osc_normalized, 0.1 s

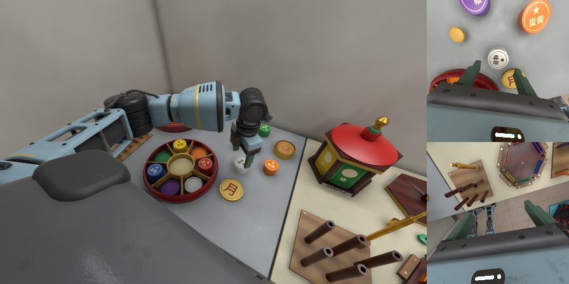R 389 -290 282, 1 1 -100, 0 -100 -1, 110. L 534 176 80, 0 1 -100, -57 -82 -1, 72. Base. Head 34 46. Camera 168 45 541, 57 39 -72, 56 -83 0

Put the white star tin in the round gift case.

[0.000, 0.000, 0.000, 0.000, 0.000, 0.000, -1.00, 0.003, 0.000, -0.012, 0.000, 0.000, 0.000, -0.31, 0.000, 0.000, 0.000, 0.000, 0.000]
